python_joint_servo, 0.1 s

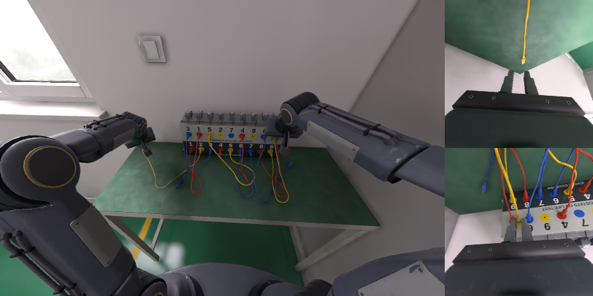R joints -26 11 -5 90 -36 55 34, 534 -169 980, 57 -3 -82, 6 100 1, 10. L joints -13 19 -27 89 -38 40 44, 564 410 888, 48 35 -81, -60 80 0, 22. Torso joints 312. Base. Camera 56 6 1334, 75 5 -66, 6 -100 0
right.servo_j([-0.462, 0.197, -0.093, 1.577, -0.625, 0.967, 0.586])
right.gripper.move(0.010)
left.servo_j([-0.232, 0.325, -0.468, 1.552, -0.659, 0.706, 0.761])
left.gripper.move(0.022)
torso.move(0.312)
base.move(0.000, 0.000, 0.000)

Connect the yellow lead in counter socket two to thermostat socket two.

right.servo_j([-0.550, 0.228, -0.046, 1.566, -0.652, 1.016, 0.667])
right.gripper.move(0.000)
left.servo_j([-0.154, 0.383, -0.465, 1.529, -0.607, 0.654, 0.716])
